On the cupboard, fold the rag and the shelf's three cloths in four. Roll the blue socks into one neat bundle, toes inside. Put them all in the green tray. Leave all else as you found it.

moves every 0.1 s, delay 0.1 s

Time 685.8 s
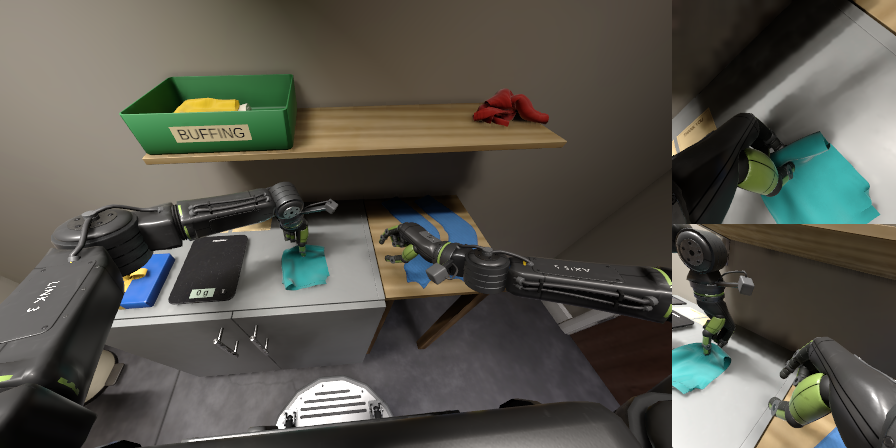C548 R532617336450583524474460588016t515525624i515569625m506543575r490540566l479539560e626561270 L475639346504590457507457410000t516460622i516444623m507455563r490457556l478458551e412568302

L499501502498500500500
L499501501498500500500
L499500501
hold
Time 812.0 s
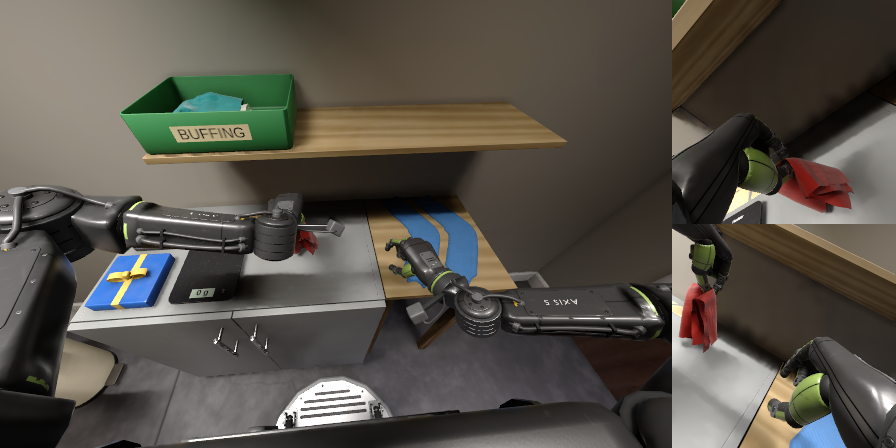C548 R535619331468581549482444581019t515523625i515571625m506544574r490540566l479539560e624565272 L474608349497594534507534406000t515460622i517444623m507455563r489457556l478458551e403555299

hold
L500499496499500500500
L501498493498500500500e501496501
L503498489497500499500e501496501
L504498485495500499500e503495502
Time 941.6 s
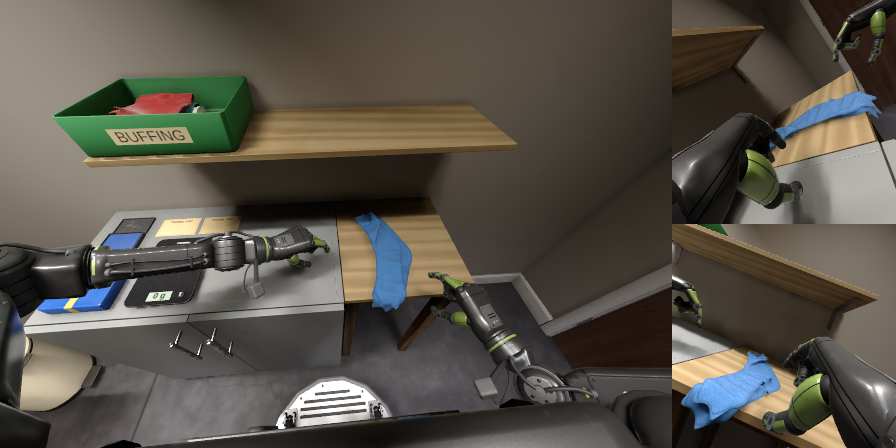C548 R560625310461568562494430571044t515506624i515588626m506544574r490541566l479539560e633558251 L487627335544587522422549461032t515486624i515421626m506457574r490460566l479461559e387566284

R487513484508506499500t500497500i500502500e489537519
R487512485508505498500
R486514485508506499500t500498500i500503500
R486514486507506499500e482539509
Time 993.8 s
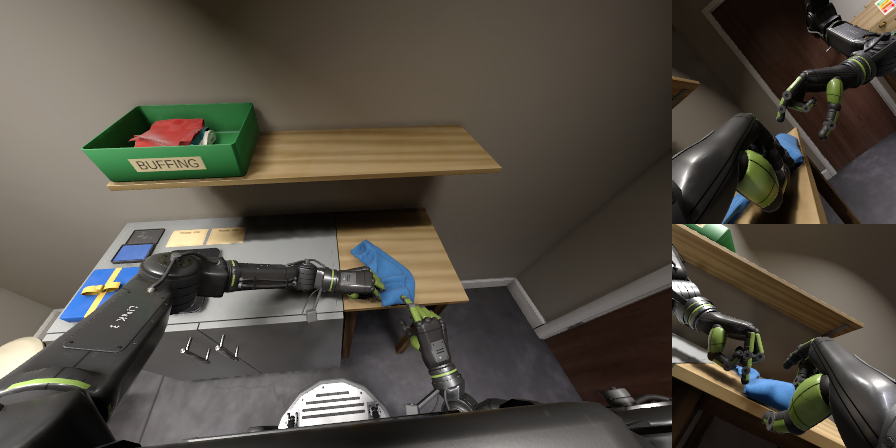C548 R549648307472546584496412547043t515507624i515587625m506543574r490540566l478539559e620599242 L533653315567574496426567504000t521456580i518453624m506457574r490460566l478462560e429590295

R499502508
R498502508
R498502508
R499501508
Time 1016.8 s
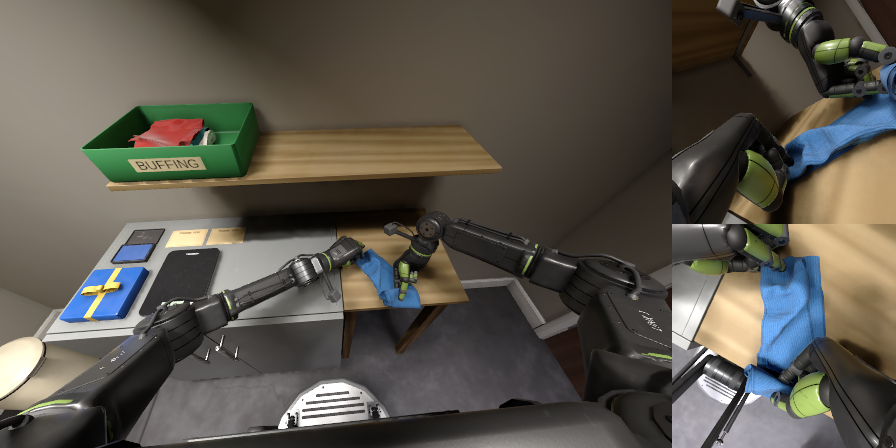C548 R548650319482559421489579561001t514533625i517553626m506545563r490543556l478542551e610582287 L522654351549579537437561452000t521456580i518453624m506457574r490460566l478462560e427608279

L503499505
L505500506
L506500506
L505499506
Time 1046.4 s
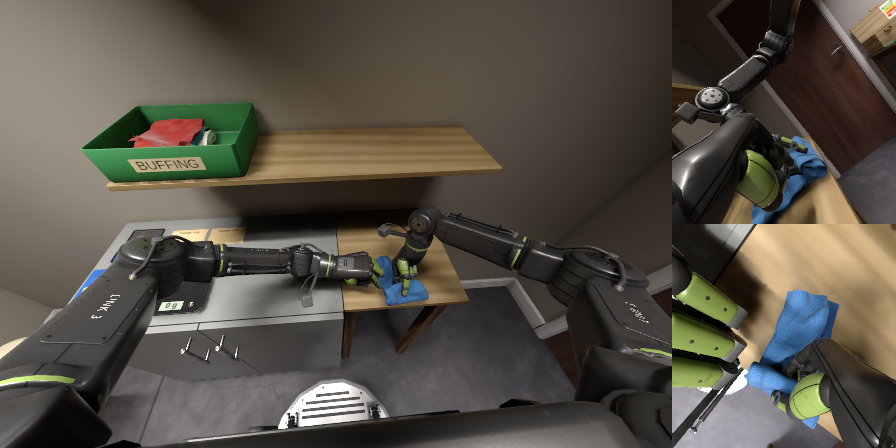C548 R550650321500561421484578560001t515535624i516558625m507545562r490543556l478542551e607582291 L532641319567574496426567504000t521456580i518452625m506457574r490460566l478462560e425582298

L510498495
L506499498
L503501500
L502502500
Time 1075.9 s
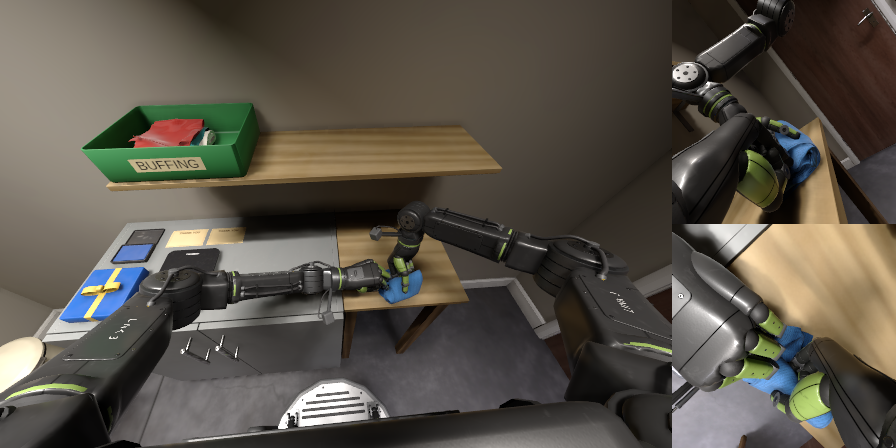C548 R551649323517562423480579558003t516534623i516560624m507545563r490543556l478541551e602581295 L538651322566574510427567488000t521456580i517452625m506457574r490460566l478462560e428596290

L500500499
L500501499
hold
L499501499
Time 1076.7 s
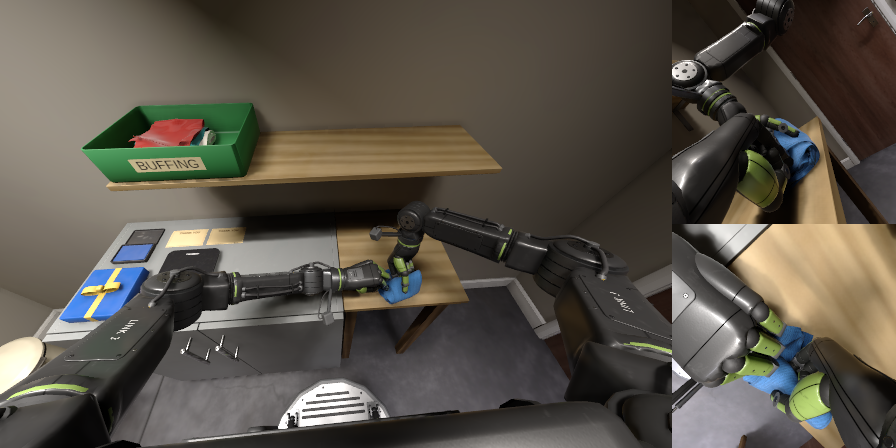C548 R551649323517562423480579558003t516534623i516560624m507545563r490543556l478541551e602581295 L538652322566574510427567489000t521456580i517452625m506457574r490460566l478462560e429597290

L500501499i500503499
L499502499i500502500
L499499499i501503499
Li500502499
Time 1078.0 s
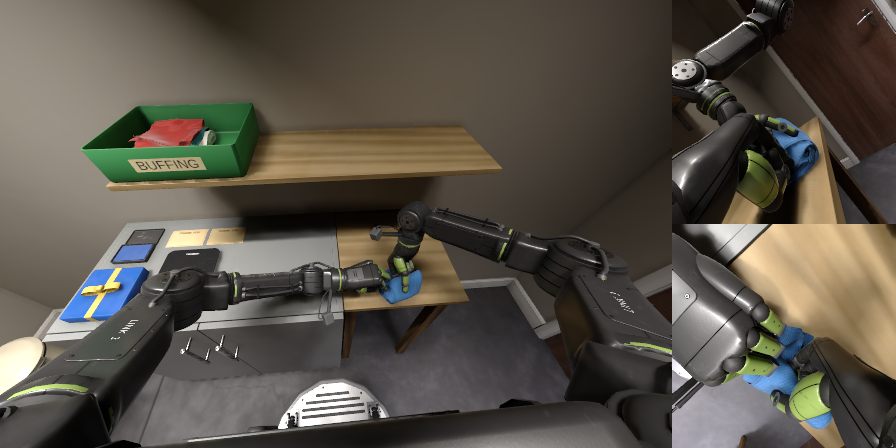C548 R551649323517562423480579558003t516535623i516560624m507545563r490543556l478541551e602581295 L538652322566574510427567488000t521456580i518454624m506457574r490460566l478462560e429597290

R500495497t498493501i499506501m499499509r500498508l501498507 Li499498501
R499495497t498492501i499506501m499500506l500499504
R499496497t499489500i500509500m500500505r500500504
R499496498t500493500i500508499m500501504r500500502l500500502
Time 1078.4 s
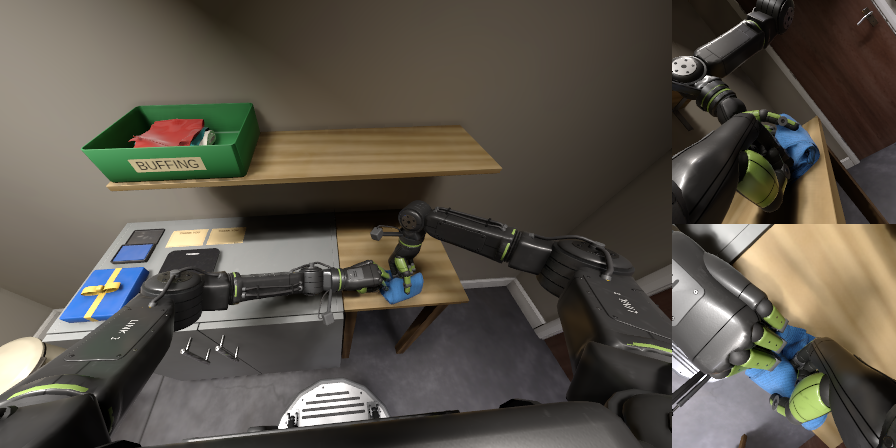C548 R551648322517562423480579558011t515528624i515567626m506543570r490540563l478540557e603580295 L538652322566574510427567488000t521456580i517452624m506457574r490460566l478462560e429597290

R499497500m500501505r500500502
R499497502t500499500m500501503
R499497504500501500500t500501500m500500501l501500501 Li499498501
R499498506501501501500t500501500i500499500
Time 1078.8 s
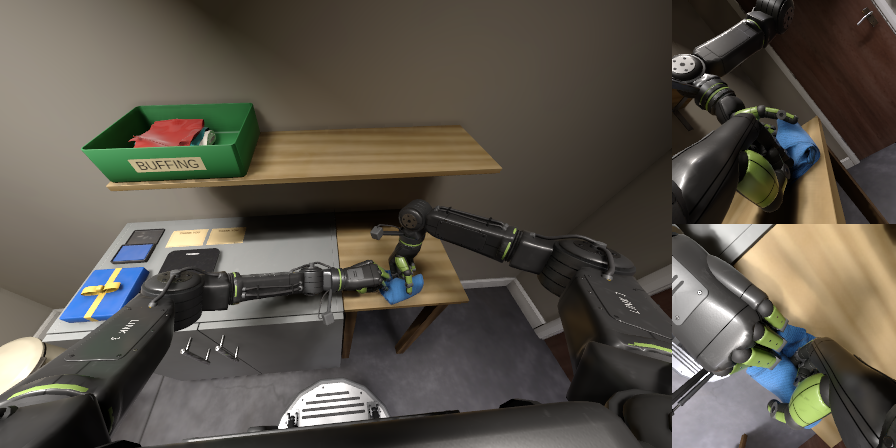C548 R551647322517562423480579558022t515522624i515575625m506544575r490541566l478540558e603580295 L538652323566574510427567488000t521456580i517453624m506457574r490460566l478462560e429597290

R500498507501501501500m500500499
R500498508501502501500i500498500
R500498509502502501500i500497501
R500498509502502502500
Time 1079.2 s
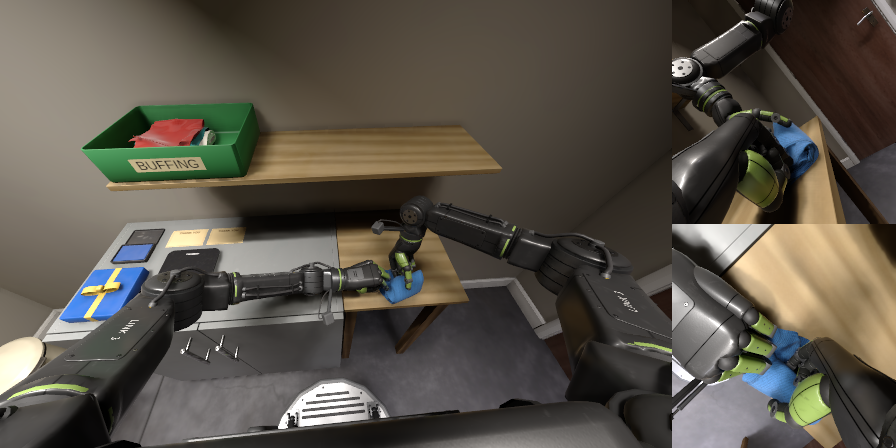C548 R551646325515562423480578559021t515522624i515574625m506544574r490541566l479540559e602580296 L538652323566574510427567488000t521456580i517451625m506457574r490460566l478462560e429597290

R500498508501502502500i500498500
R500498506501502502500t500503500i500496499 Li500501500
R500497505502502502500t501507499i501492498m500500498r500500498l500500499
R501497503502502502500t500506499i500494499l500500498 Li500502499
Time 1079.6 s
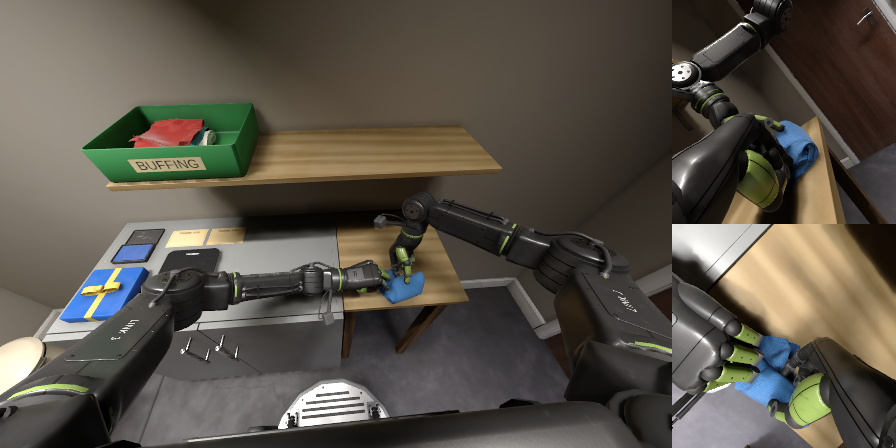C548 R551646329511564424480576561020t515523624i515572626m506544574r490541566l479540559e602579296 L538652322566574510427567488000t521456580i517450625m506457574r490460566l478462560e429597290

R501496501503503502500t500502500i500498500m500500498r500500498
R501495499504503503500t500496501i500504501m500500501r500500501l500500501
R502494499505503504500t500493501i500506501m500500502
R502492499506504504500t500493500i500506500r500500502
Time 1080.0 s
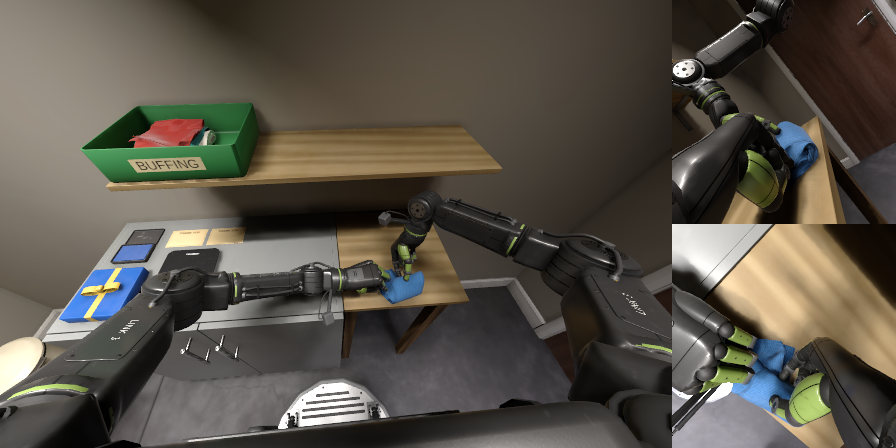C548 R552645331505568427479572566013t515527624i516567625m506544572r490540564l479540558e605579294 L538652322566574510427567488000t521456580i518454624m506457574r490460566l478462560e429597290

R502491499507504505500i499504500l500500501
R502491498508504506500t500497500
R502491498508504506500i500501500 Li499497501
R502492498509503505500t500497500i500503500
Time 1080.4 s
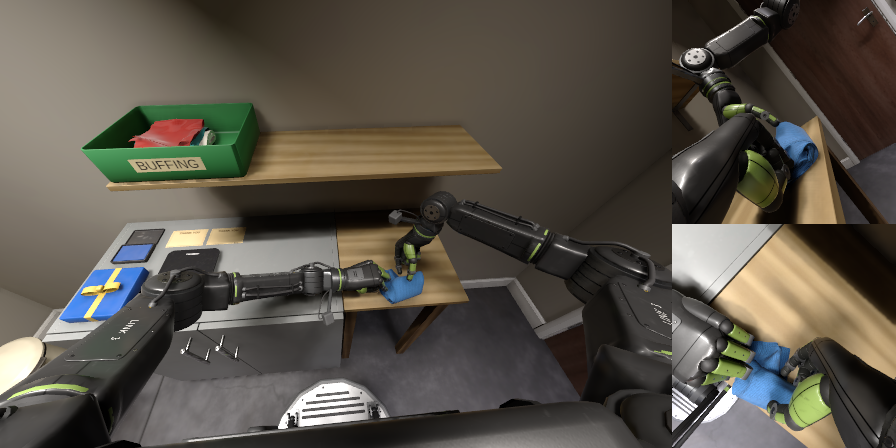C548 R553642331495575435478563574023t515520624i515573625m506544574r490540566l479540559e612577288 L538652322566574510427567488000t521456580i518454624m506457574r490460566l478462560e429597290

R501493497509502505500i500503500 Li499497501
R500492496510502505500t500496500i500505500 Li499497501
R500493496511503505500
R500494494512502506500t500495500i500504500
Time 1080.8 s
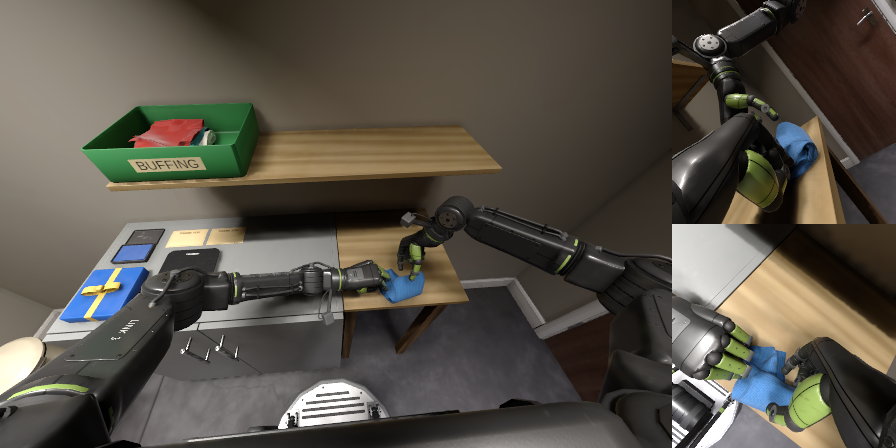C548 R553639331487583446477550583028t515517624i515577625m506544574r490540566l478540559e618575281 L538652323566574510427567488000t521456580i517452625m506457574r490460566l478462560e429597290

R500494493513502506500i500503500
R500493492514502505500t500496500i500504500
R500494492514502505500t500496500i500504500
R500495492514501505500t500496500i500504500 Li500501500
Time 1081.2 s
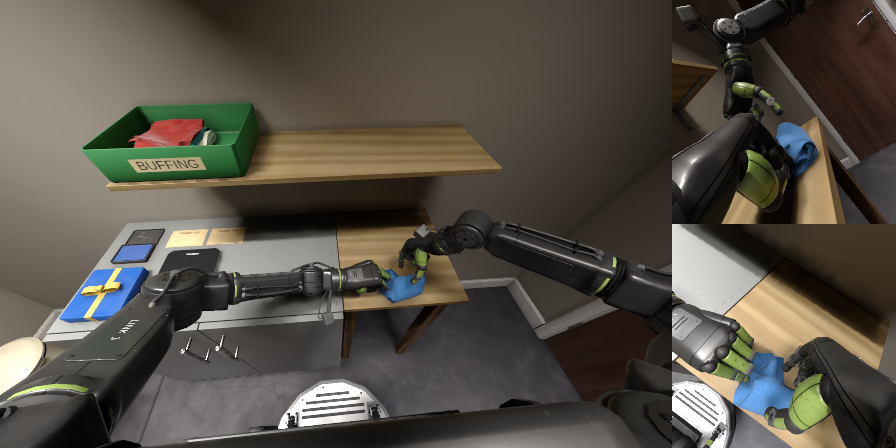C548 R554637329478591465476530592035t515512624i515582625m506544574r490540566l478540559e625572272 L538652323566574510427567488000t521456580i517450625m506457574r490460566l478462560e429597290

R500495491514501504500
R501495489514502504500t500497500i500502500 Li500501500
R501495486514502504500 Li500501500
R501495484515501504500t500498500i500502500
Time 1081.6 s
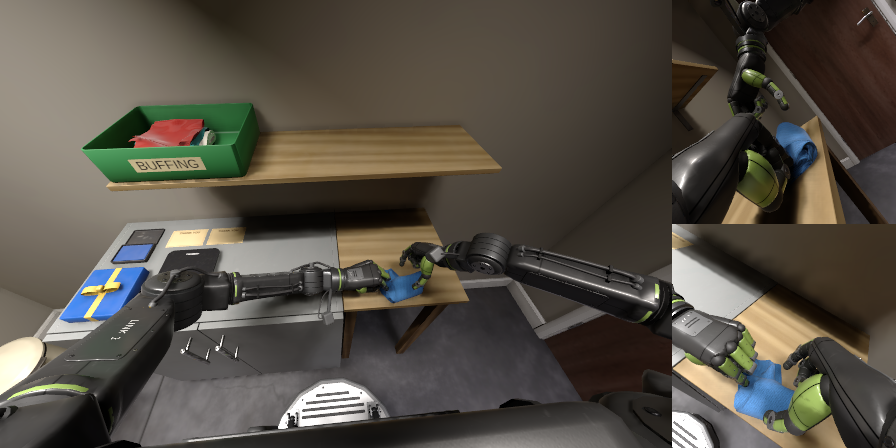C548 R554636327472595486477508597041t515508624i515586625m506544574r490540566l478540559e630568262 L538652323566574510427567488000t521456580i517451625m506457574r490460566l478462560e429597290

R501496483516501504500i500502500
R501496484515501504500t500498500i500502500 Li500501500
R501497484514501503500t500498500i500502500
R501497484514501502500t500499500i500501500
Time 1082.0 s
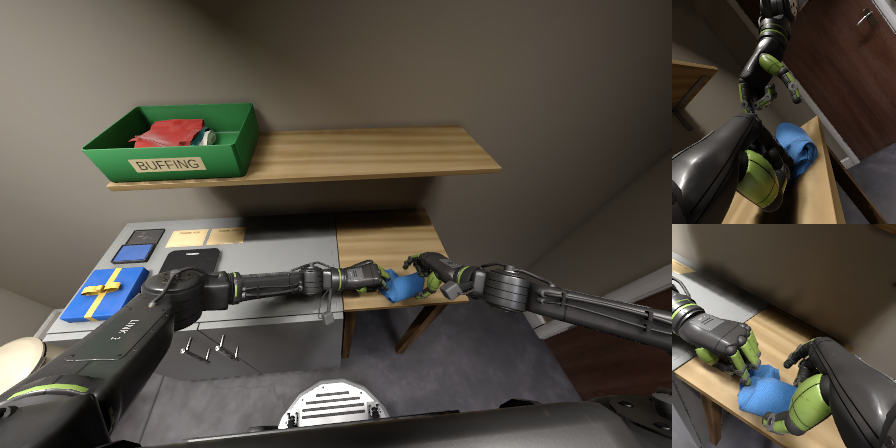C548 R555635322467594506479487597044t515506624i515588625m506544574r490540566l478540559e633563253 L538652323566574510427567489000t521456580i517452625m506457574r490460566l478462560e429597290

R500497485513501503500t500498500i500502500
R501497487511501503500t500499500i500501500
R500497490508501502500t500497500i500503500
R500498493506501501500i500502500 Li500499500
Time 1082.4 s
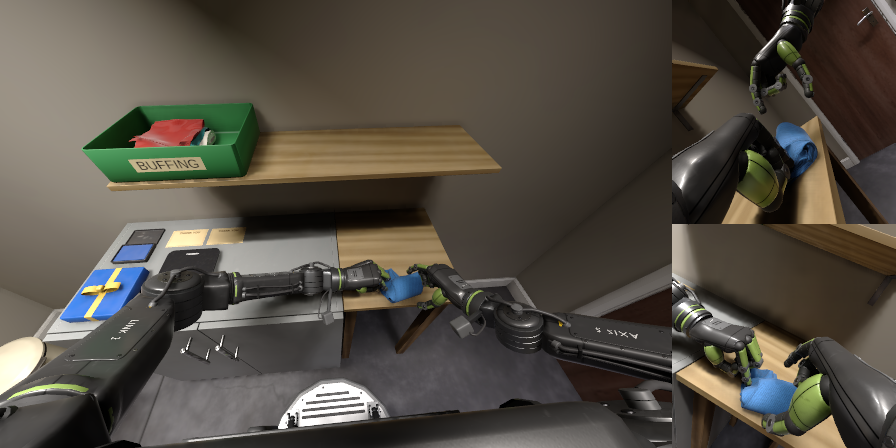C548 R555633316463589527482465592047t515504624i515590625m506544574r490540566l478540559e635560249 L538652323566574510427567488000t521456580i517453624m506457574r490460566l478462560e429597291

R499499496504500501500 Li500498501
R499499498
hold
Li499498501
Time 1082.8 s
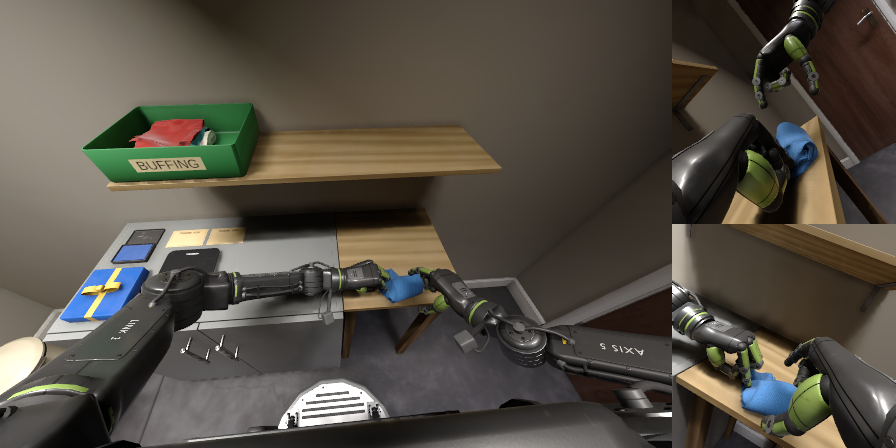C548 R555633314462587532483459590050t515502624i515592625m506544574r490540566l478540559e635560248 L538652323566574510427567488000t521456580i518453624m506457574r490460566l478462560e429597291

Ri500501500
R499500498502501499500t500498500i500502500
R499501495504502499500t500499500i500501500
R498504491507503500500t500497500i500503500
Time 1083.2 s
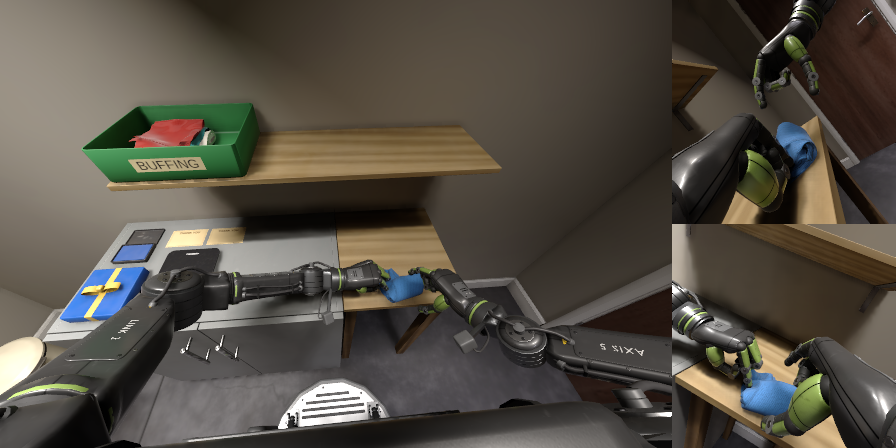C548 R556633314462586533483458589051t515501624i515593625m506544574r490540566l478540559e635561248 L538652323566574510427567488000t521456580i517451625m506457574r490460566l478462560e429597291

R497507487511504500500t500499500i500501500
R497510486513504500500t500496500i500504500
R497511486514505500500t500499500i500501500
R496511487514505499500t500496500i500504500e492532487 Li500501500
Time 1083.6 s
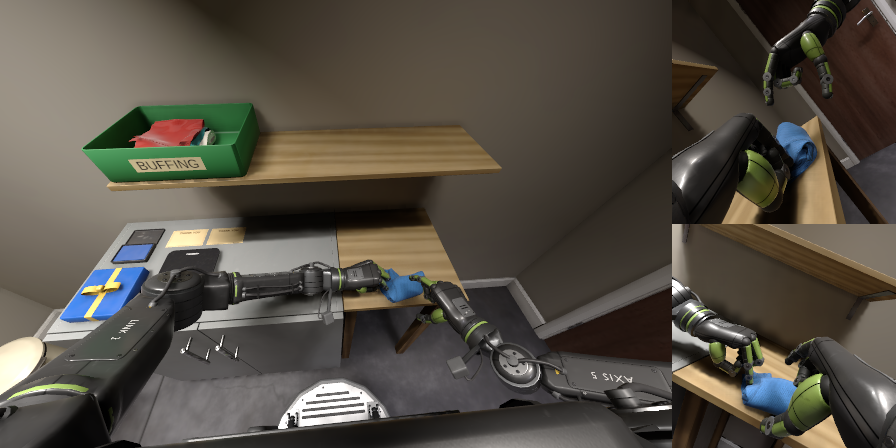C548 R555636310465580548488445583056t515499624i515595625m506544574r490540566l478540559e634568246 L538652323566574510427567488000t521456580i517451625m506457574r490460566l478462560e429597290

R495511490513505499500e490533487
R495513495512505499500
R495514503510504499500t500499500
R495514508508503499500
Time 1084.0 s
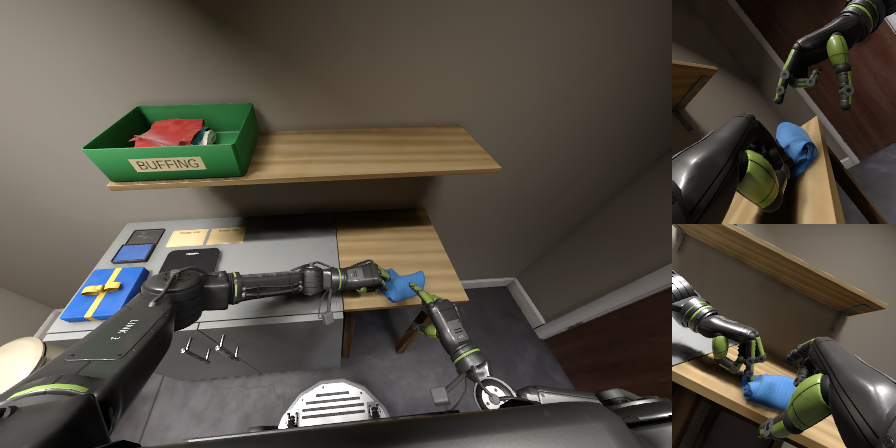C548 R554641307470569566493430571062t515495624i515599625m506544574r490540566l478540559e630582241 L538652323566574510427567489000t521456580i517453624m506457574r490460566l478462560e429597291

R495512512506502499500
R496509513504501499500
R498506512
R499504510
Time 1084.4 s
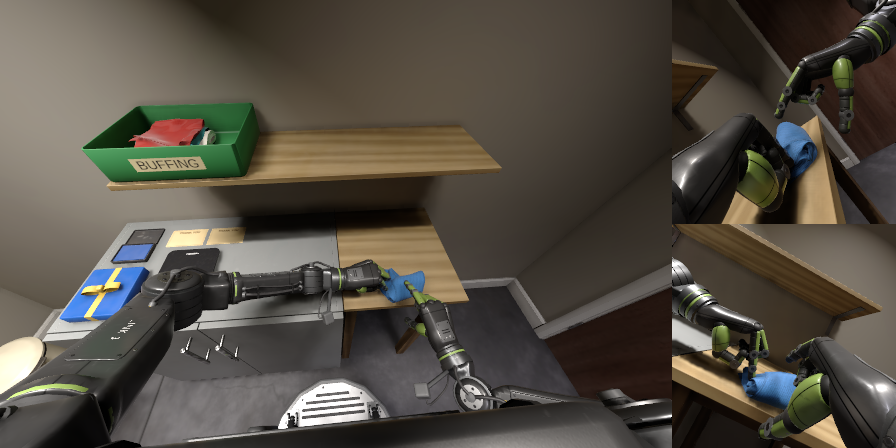C548 R552647312473563573494423564062t515494624i515599625m506544574r490540566l478540559e625591241 L538652323566574510427567488000t521456580i517453624m506457574r490460566l478462560e429597291

R499503509
R499503507
R498503505
R499505503
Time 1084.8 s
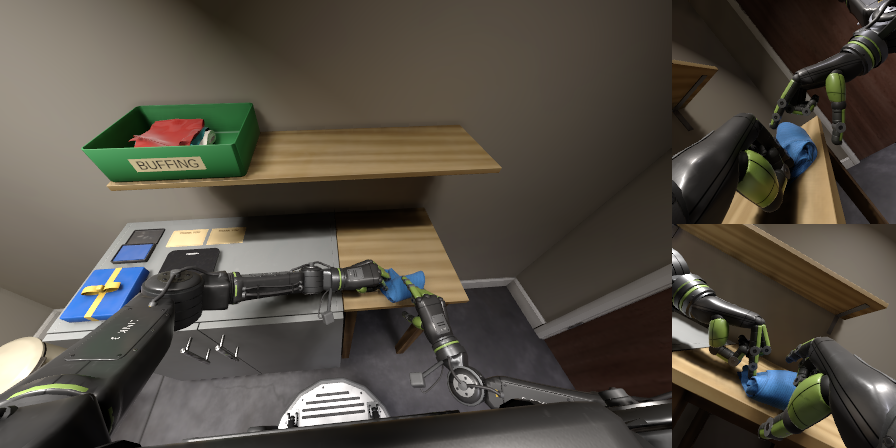C548 R552649317473563573494423564062t515494624i515599625m506544574r490540566l478540559e623594242 L538652323566574510427567488000t521456580i517453624m506457574r490460566l478462560e429597291

R499507501
R499509500
R499511500
R499511500
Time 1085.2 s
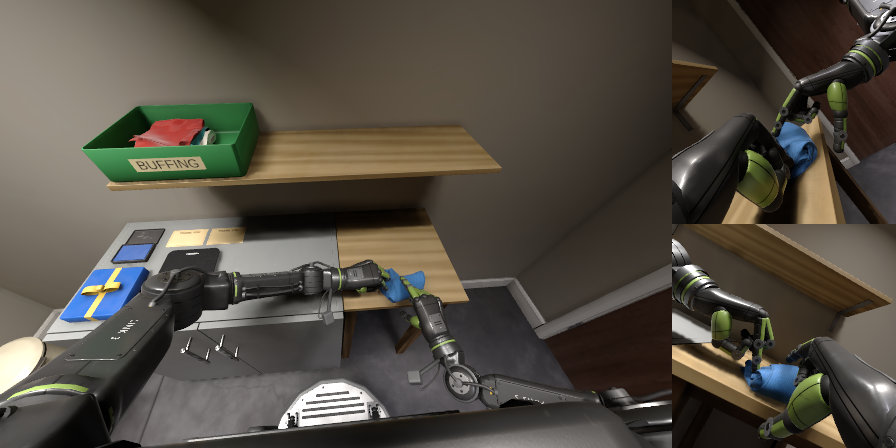C548 R552652318473563573494423564062t515494624i515599625m506544574r490540566l478540559e622596242 L538652323566574510427567488000t521456580i517453624m506457574r490460566l478462560e429597291

R499511499
R499509499
R500506499
R499503499
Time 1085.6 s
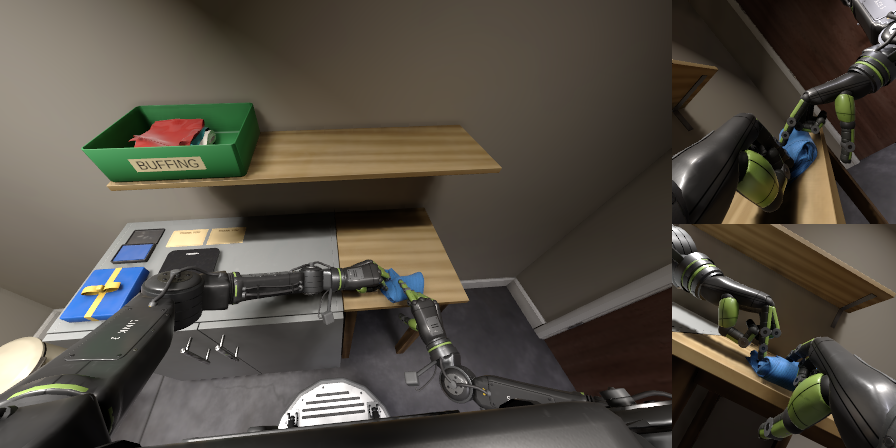C548 R552657318473563573494423564062t515494624i515600625m506544574r490540566l478540559e620599242 L538652323566574510427567488000t521456580i517453624m506457574r490460566l478462560e429597291

hold
hold
Ri501498501
hold
R500500499
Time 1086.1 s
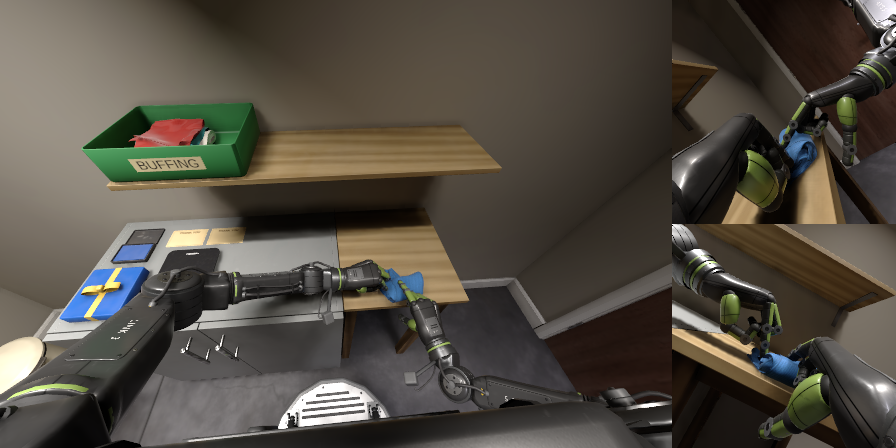C548 R552658318473563573494423564063t515494624i515600625m506544574r490540566l478540559e619599242 L538652323566574510427567488000t521456580i517453624m506457574r490460566l478462560e429597291

hold
R499500499i500498500
R499501499
hold
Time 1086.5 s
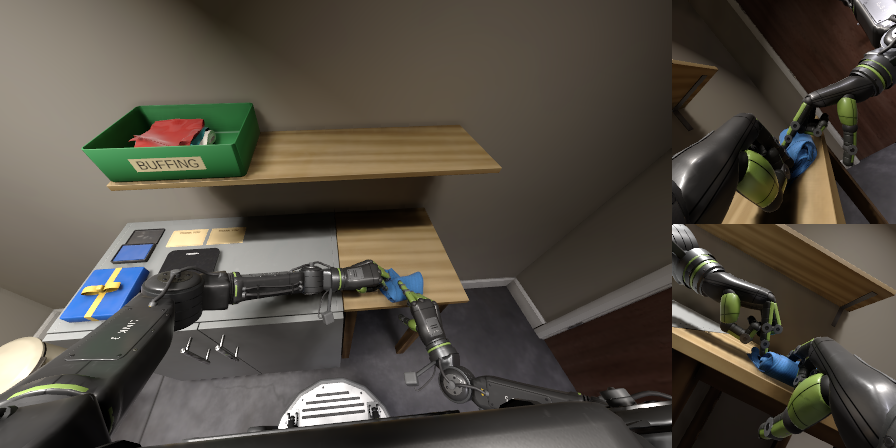C548 R552659318473563573494423564062t515494624i515600626m506544574r490540566l478540559e619600242 L538652323566574510427567488000t521456580i517453624m506457574r490460566l478462560e429597291

R499500499
R499500499
R499501499
Ri500497501
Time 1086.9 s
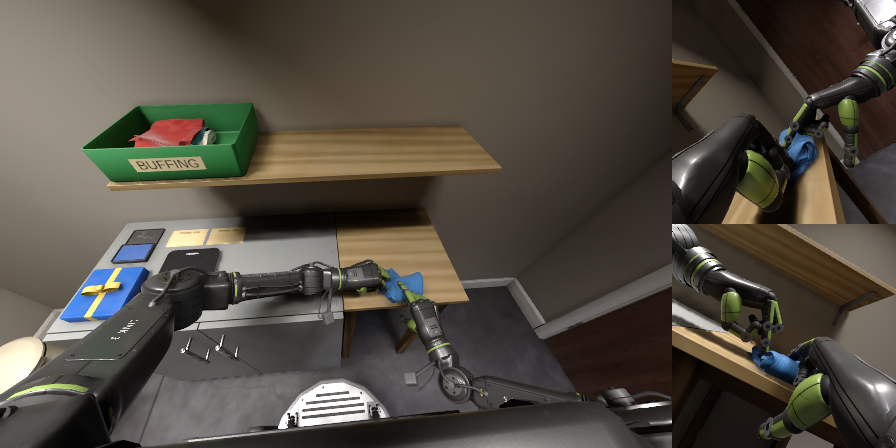C548 R552659318473563573494423564062t515494624i515600625m506544574r490540566l478540559e619600242 L538652323566574510427567488000t521456580i517453624m506457574r490460566l478462560e429597291

R499500499
R499501499
hold
R499501500i500496501
